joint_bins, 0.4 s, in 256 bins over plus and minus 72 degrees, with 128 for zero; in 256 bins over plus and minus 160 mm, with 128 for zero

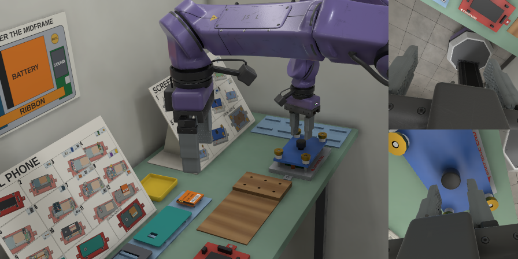R joints 137 -1 -28 126 60 -28 59, 361 -395 104, 1 0 -100, -84 54 -1, 38. L joints 152 36 33 89 -13 -101 57, 518 277 394, 0 0 -100, 0 -100 0, 94. Torso joints 797. Base. Camera 328 1031 803, 22 -88 -43, -97 -21 -7

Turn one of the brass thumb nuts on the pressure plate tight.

135 133 141 136 101 143 76 104 128 128 128 128 128 128 128 255 128 128 128 128
